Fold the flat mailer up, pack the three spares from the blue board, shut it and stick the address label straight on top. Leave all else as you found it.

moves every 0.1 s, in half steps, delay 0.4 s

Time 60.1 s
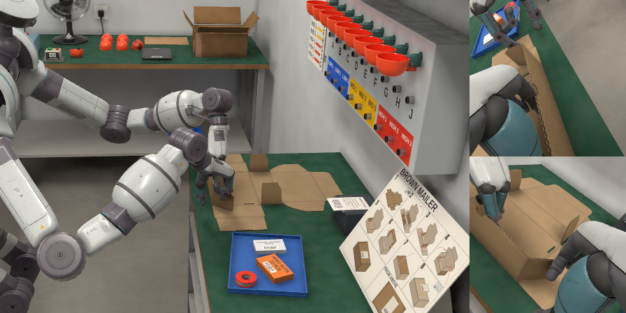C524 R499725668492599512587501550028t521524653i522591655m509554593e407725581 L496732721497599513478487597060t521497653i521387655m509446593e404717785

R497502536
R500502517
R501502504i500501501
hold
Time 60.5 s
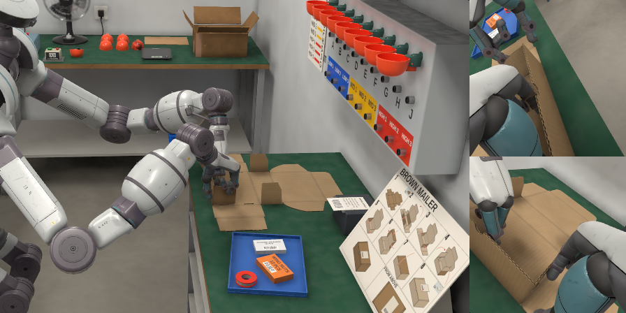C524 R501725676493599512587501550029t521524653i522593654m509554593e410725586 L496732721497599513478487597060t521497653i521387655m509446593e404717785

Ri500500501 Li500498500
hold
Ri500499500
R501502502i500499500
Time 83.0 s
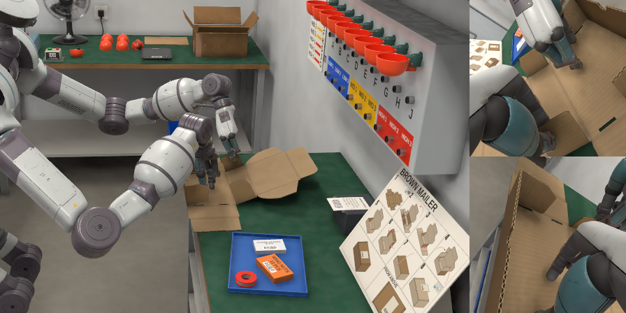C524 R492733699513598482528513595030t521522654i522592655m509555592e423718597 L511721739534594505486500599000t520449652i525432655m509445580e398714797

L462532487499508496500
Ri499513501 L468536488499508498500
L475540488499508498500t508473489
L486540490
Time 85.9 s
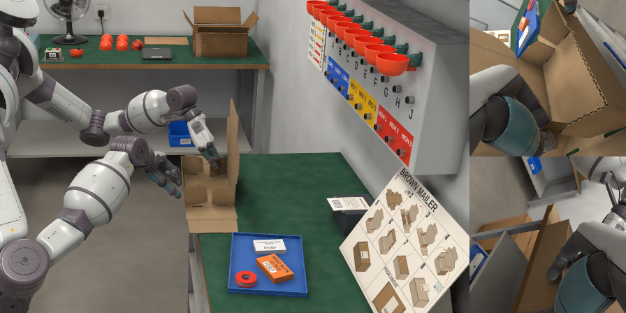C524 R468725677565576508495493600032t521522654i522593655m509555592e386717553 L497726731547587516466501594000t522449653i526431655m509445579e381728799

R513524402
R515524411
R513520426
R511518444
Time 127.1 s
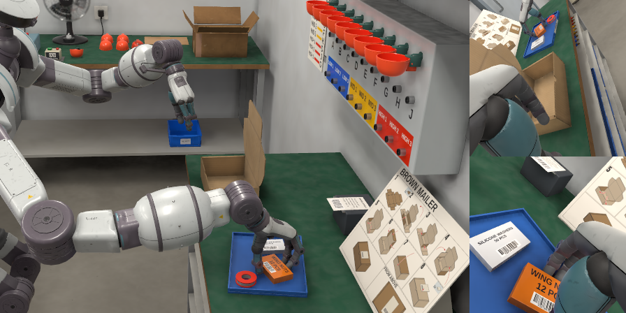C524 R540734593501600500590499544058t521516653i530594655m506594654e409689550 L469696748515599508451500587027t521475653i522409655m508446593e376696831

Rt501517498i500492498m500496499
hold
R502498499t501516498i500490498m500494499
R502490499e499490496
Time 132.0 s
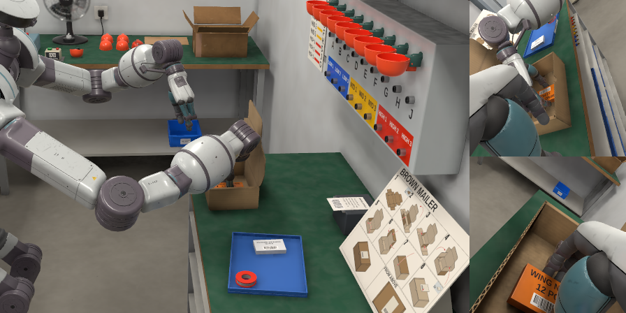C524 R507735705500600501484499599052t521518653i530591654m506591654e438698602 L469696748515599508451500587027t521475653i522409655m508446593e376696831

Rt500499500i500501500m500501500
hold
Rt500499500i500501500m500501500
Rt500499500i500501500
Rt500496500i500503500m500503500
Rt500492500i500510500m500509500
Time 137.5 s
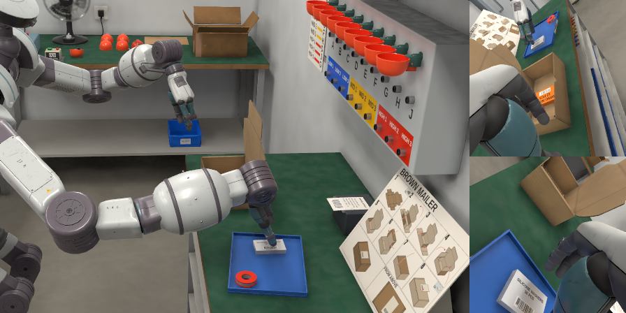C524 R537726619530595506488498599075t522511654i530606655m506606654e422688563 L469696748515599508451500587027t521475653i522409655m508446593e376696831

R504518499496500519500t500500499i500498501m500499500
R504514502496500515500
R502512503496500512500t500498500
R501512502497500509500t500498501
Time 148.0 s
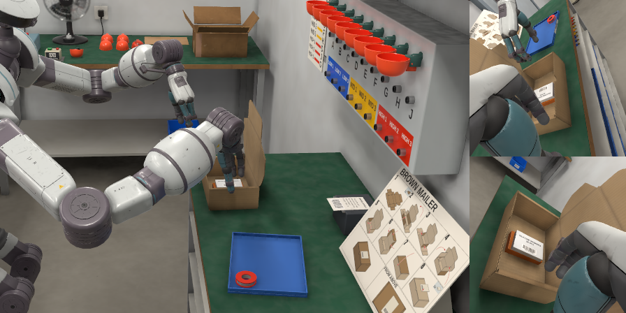C524 R512711662515599502519496598076t522510653i530606655m506606655e422689564 L469697748515599508451500587027t521475653i522409655m508446593e376696831

R512516393501526504500e454482449
R512516393502524506500e456480453
R512514393502524506500
R512518393502526506500
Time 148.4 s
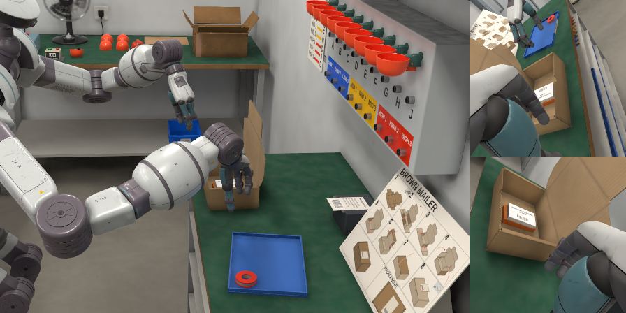C524 R515713639511599501538495593076t522510653i530606655m506606655e413687552 L469697748515599508451500587027t521475653i522409655m508446593e376696831

R513516395501526504500
R513516395501524504500
R512516393501524504500
R513516395501526504500e469480472
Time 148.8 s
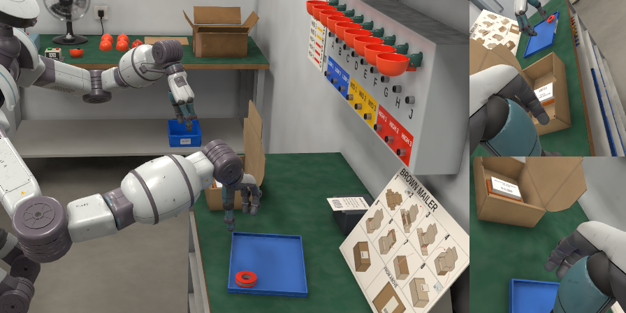C524 R517716620507600500552496585076t522510653i530606655m506606655e406684545 L469697748515599508451500587027t521475653i522409655m508446593e375696831

R511516406501524504500
R508512420501520504500
R506510438499514503500
R506506452499510503500
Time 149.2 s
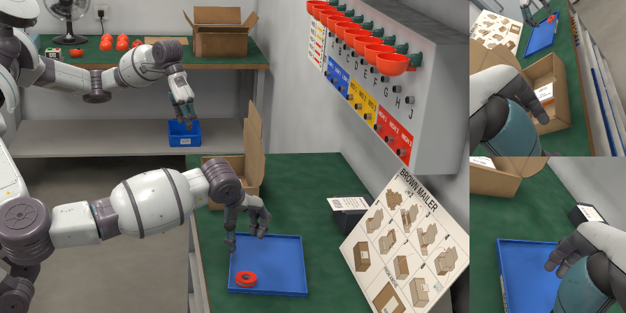C524 R520720594504600501569497573076t522510653i530606655m506606655e397681537 L469697748515599508451500587027t521475653i522409655m508446593e376696831

R504504473500506500500
hold
R500500500
hold
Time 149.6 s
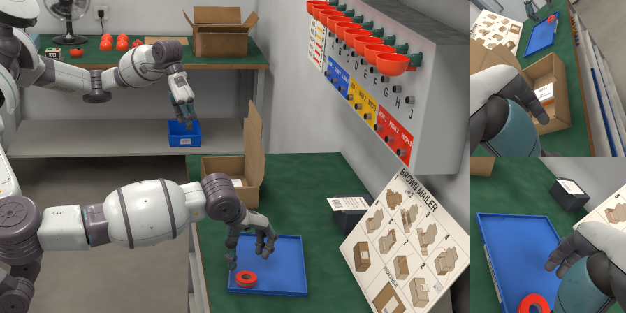C524 R521722580501600501577499564076t522510653i530606655m506606655e395679535 L469697748515599508451500587027t521475653i522409655m508446593e376696831

R500500500500498500500
R499500506501488494500
R498500508503474486500
R498502511505468482500
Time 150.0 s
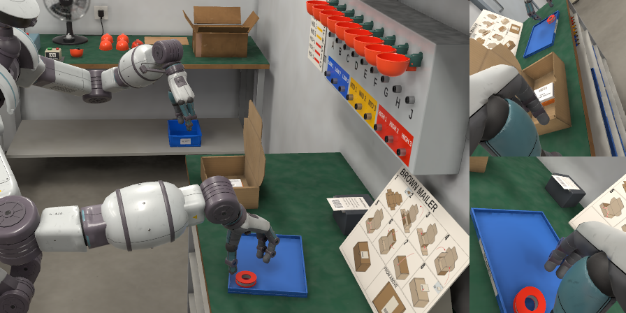C524 R522722579501600501577498563076t522510653i530606655m506606655e394679535 L469697748515599508451500587027t521475653i522409655m508446593e376696831

R497502509505466482500
R497502509505466482500
R497500509505468482500
R498502508504472485500e503510505
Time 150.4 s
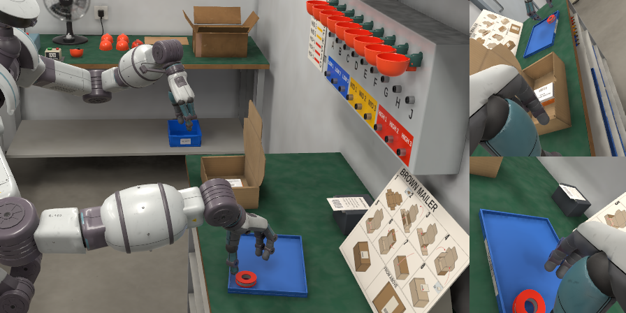C524 R522722581509600504566491574076t522510653i530606655m506606655e393681535 L469697748515599508451500587027t521475653i522409655m508446593e376696831

R498502508504476488500
R500502507503480491500
R501500504503486493500
R499500503501492497500
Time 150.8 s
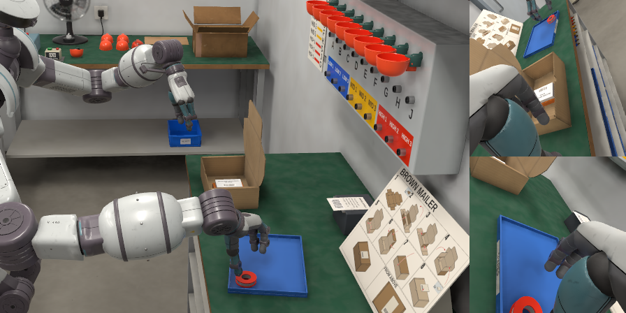C524 R521722583520597510546481587076t522510653i530606655m506606655e393684535 L469697748515599508451500587027t521475653i522409655m508446593e376696831

hold
hold
hold
R501508497494488509500
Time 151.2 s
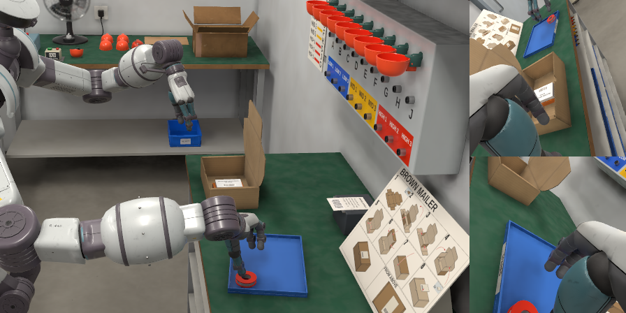C524 R522723584524596514535478591076t522510653i530606655m506606655e393685537 L469697748515599508451500587027t521475653i522409655m508446593e376696831

R501514497488478518500
R503518501484472523500
R501518502481472522500
R500514500485476520500
R497512499488482515500
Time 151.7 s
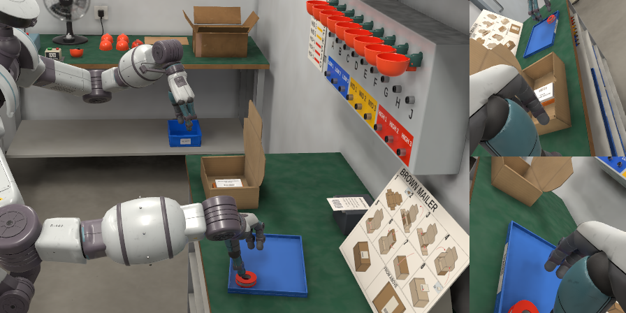C524 R521723584520597513530482594076t522510653i530606655m506606655e399685540 L469696748515599508451500587027t521475653i522409655m508446593e376696831

R499516498492488510500
R500522500494494506500
R501524502
R500524500
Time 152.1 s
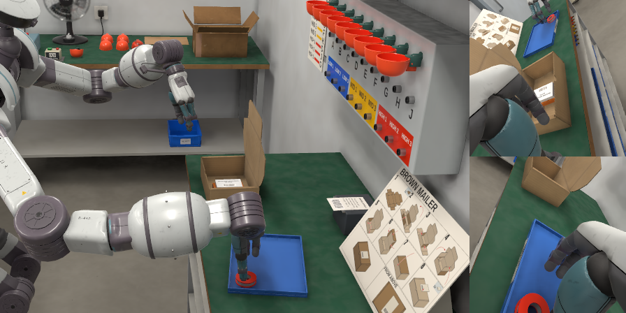C524 R521727583506600505516494599076t522510653i530606655m506606655e408684547 L469697748515599508451500587027t521475653i522409655m508446593e376696831

R500514500498500501500
hold
hold
hold
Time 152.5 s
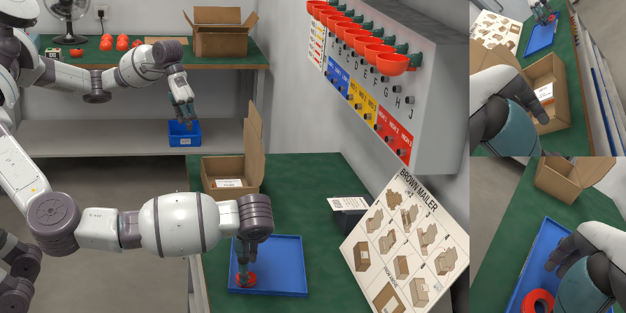C524 R521732583500600502510498599076t522510653i530606655m506606655e412685550 L469697748515599508451500587027t521475653i522409655m508446593e376696831

R502502513
R503504527
R504502534
R504498531
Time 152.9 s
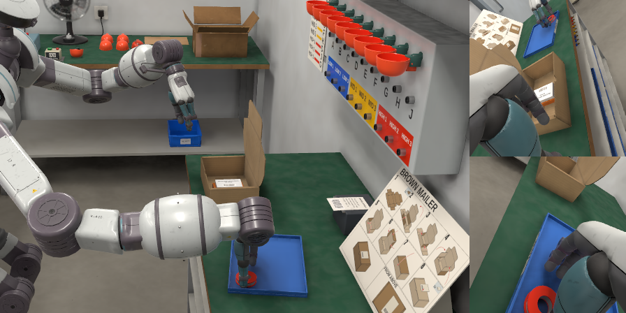C524 R521733583500600501510499599076t522510653i530606655m506606655e413685551 L469697748515599508451500587027t521475653i522409655m508446593e376696831

R502486521
R500474507e501484494
R497470492501500490500
R493476486499500481500
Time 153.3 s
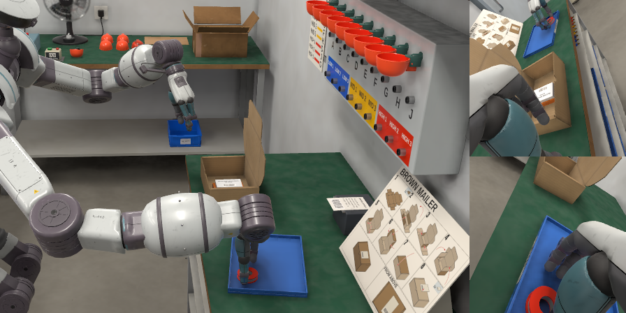C524 R521733589500600501510499599076t522510653i530606655m506606655e413686552 L469697748515599508451500587027t521475653i522409655m508446593e376696831

R490484482497500478500
R493486486498500479500
R496490491500500486500
R497492492501500490500
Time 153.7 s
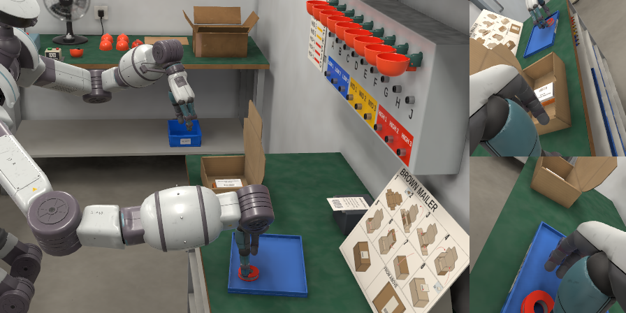C524 R521728589506600500510499599076t522510653i530606655m506606655e410684548 L469697748515599508451500587027t521475653i522409655m508446593e376696831

R501496497500500493500
R501498497
hold
hold
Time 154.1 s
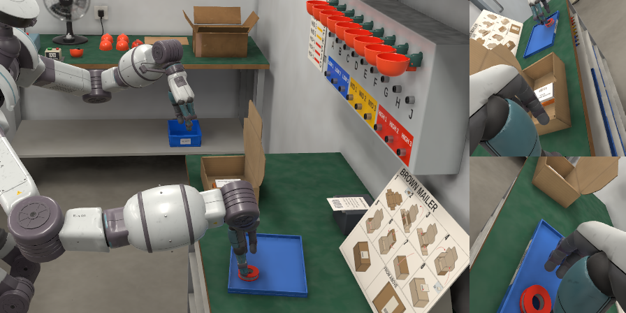C524 R520725586518598499510499599076t522510653i530606655m506606655e404683543 L469697748515599508451500587027t521475653i522409655m508446593e375696831

R506520501502500511500
R513538501502500521500
R514542503501498523500
R508532502501500519500
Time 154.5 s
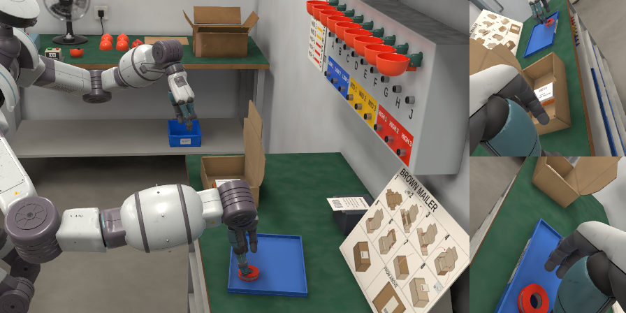C524 R520725586519598499510499599076t522510653i530606655m506606655e403683542 L469697748515599508451500587027t521475653i522409655m508446593e376696831

R503522501502500513500
R500516500501500512500
R500512500
R501512502499500506500
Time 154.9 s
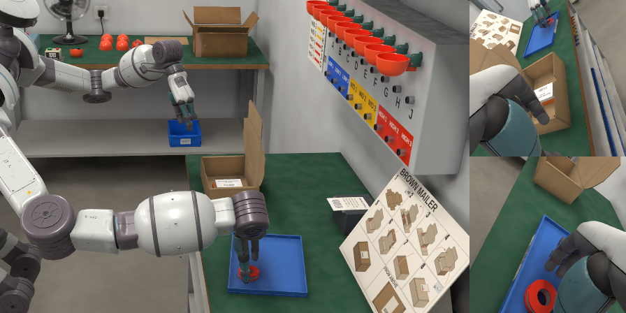C524 R522732586505600501510499600076t522510653i530606655m506606655e411685550 L469697748514599508451500587027t521475653i522409655m508446593e376696831

R500512500
R502512499
hold
hold
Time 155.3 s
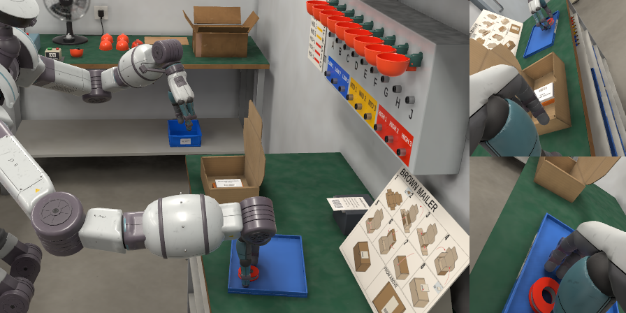C524 R522734586500600501510499600076t521510653i530606655m506606655e414685553 L469696748515599508451500587027t521475653i522409655m508446593e376696831

R499506498502500499500t500502500i500498500m500498500
R499502498501500497500t500505500i500495500m500495500
hold
Rt500505500i500495500m500495500
Rt500505500i500495500m500495500
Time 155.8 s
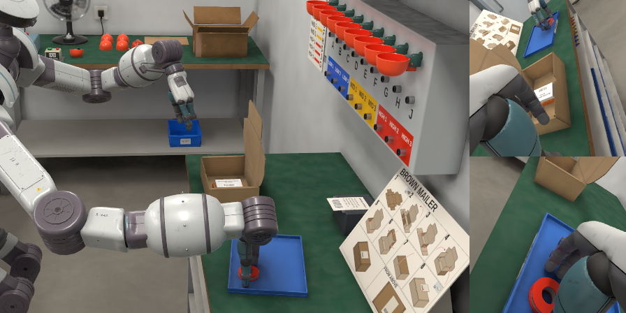C524 R522734586499600501510499600076t521509653i530606655m506606654e415685553 L469697749515599508451500587027t521475653i522409655m508446593e375696831

Ri500495500m500495500
Rt500505500i500495500m500495500
Rt500505500i500495500m500495500
Ri500495500m500495500
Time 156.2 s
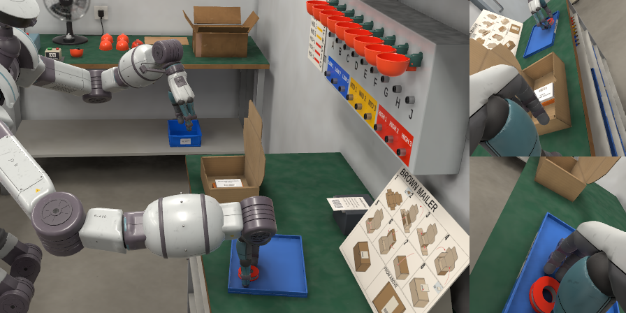C524 R522734586500600500510500600068t521512653i530600655m506600655e414685553 L469696748515599508451500587027t521475653i522409655m508446593e376696831

Rt500506500i500495500m500495500
Ri500495500m500495500
Rt500506500i500495500m500495500
Rt500506500i500495500m500495500
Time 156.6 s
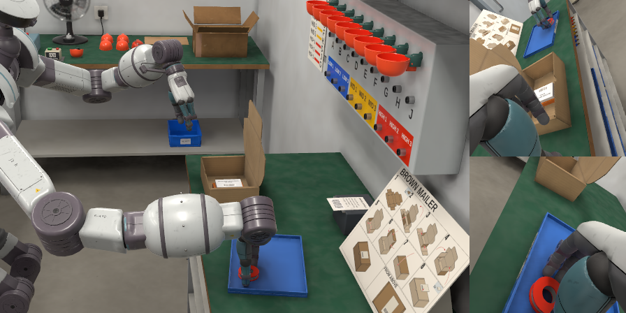C524 R522734586500600500510500600059t521514653i530593655m506593655e414685553 L469697748515599508451500587027t521475653i522409655m508446593e376696831

Rt500506500i500495500m500495500
R501502502502500499500t500507500i500495500m500495500
R499496503502500496500i500495500m500495500
R498486501501500490500t500504500i500499500m500499500
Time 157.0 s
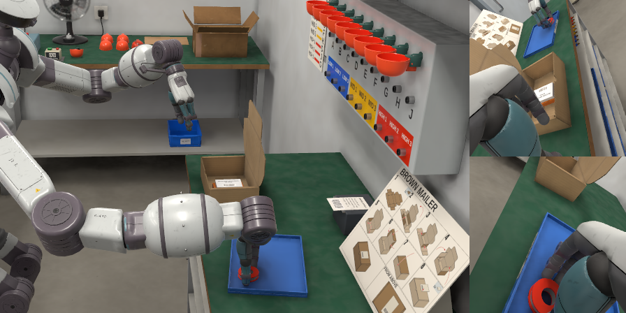C524 R522734586500600500510500600051t521516653i530588655m506588655e414685553 L469697748515599508451500587027t521475653i522409655m508446593e376696831

R494464499498502479500t501508499i500496499m500498499
R493444500499502469500t501514498i500493498m500496498
R489440519499498469500t501517497i500491497m500495497e451486453
R489450544499496477500t501515498m500494498e467488469
